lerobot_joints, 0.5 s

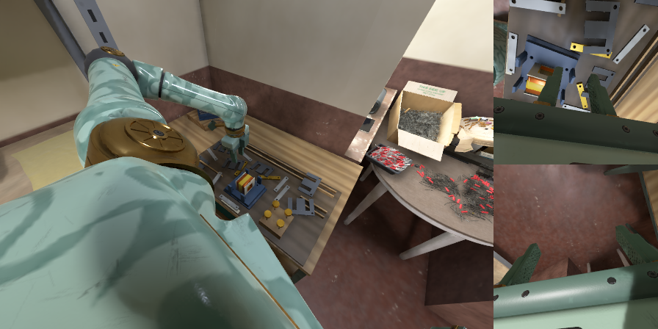R joints 66 47 -77 122 108 -114 110, 371 -187 976, 0 -1 -100, 0 100 -1, 110. L joints 58 98 -81 116 100 -73 -19, 298 499 959, 5 2 -100, 87 49 5, 38. Torso joints 402. Base. Head 60 48. Camera 85 68 1437, 34 58 -74, 86 -51 0
{"right_j1.pos": 66.3, "right_j2.pos": 47.4, "right_j3.pos": -76.8, "right_j4.pos": 122.3, "right_j5.pos": 107.5, "right_j6.pos": -114.4, "right_j7.pos": 109.9, "right_grip.pos": 100, "left_j1.pos": 58.4, "left_j2.pos": 98.5, "left_j3.pos": -80.9, "left_j4.pos": 116.2, "left_j5.pos": 100.3, "left_j6.pos": -73.0, "left_j7.pos": -19.2, "left_grip.pos": 34, "t1.pos": 401.7, "forward.pos": 0.0, "left.pos": 0.0, "turn_left.pos": 0.0, "pan.pos": 59.6, "tilt.pos": 47.8}

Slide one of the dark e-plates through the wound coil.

{"right_j1.pos": 66.4, "right_j2.pos": 47.3, "right_j3.pos": -76.8, "right_j4.pos": 122.3, "right_j5.pos": 107.8, "right_j6.pos": -114.5, "right_j7.pos": 110.0, "right_grip.pos": 100, "left_j1.pos": 62.9, "left_j2.pos": 97.9, "left_j3.pos": -87.5, "left_j4.pos": 101.8, "left_j5.pos": 109.4, "left_j6.pos": -66.2, "left_j7.pos": -94.8, "left_grip.pos": 34, "t1.pos": 400.8, "forward.pos": 0.0, "left.pos": 0.0, "turn_left.pos": 0.0, "pan.pos": 59.5, "tilt.pos": 47.8}
